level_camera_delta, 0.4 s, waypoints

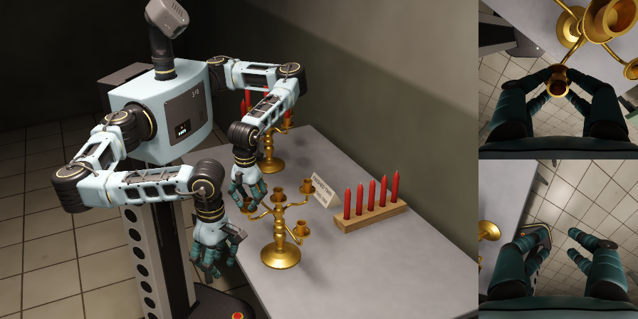R -101 739 835, 0 100 0, -63 0 -78, 28, tips 19 -22 131, 19 22 131, -19 22 131, -19 -23 131. L -30 822 1187, 0 100 1, 86 0 -52, 19, tips 19 19 131, 19 -17 130, -19 -16 130, -19 17 131. Base. Camera 1828, -3 50 87, 100 7 0

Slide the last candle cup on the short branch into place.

R500500500500501500501t500500500i500501500m500500500r500500500 L500500499500499500510t500504501i500494501m500493501r500505500 B500500500
